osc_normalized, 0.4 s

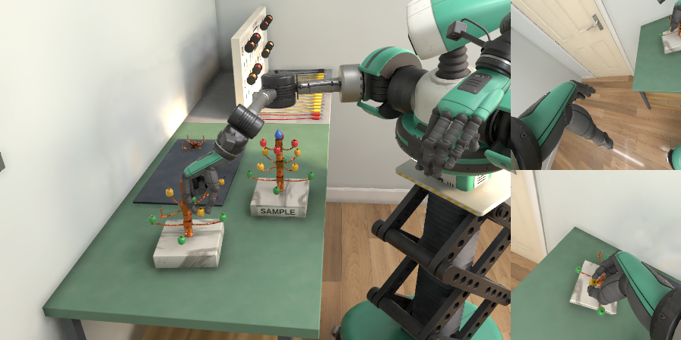R 674 -147 970, 17 20 -97, 77 -63 0, 6, tips 15 32 124, 16 61 125, 7 45 63, -10 43 56, -22 42 51. L 401 269 1187, 0 0 -100, -100 0 0, 96, tips 15 12 123, 21 -106 124, 4 -106 125, -13 -107 122, -28 -104 102. Base. Camera 995 698 1537, -43 -77 -47, -86 51 -6

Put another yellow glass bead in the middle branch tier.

[-0.034, -0.045, 0.191, 0.000, 0.000, -0.007, 0.76, -0.001, -0.027, 0.002, 0.000, 0.033, 0.002, 0.000, 0.000, 0.007, 0.000, 0.000, 0.000, 0.000, 0.000, 0.000, 0.000, 0.000, 0.000, 0.000, 0.000, 0.000, -1.00, 0.000, 0.000, 0.000, 0.000, 0.000, 0.000, 0.000, 0.000, 0.000, 0.000, 0.000, 0.000, 0.000, 0.000, 0.000, 0.000, 0.000, 0.000]
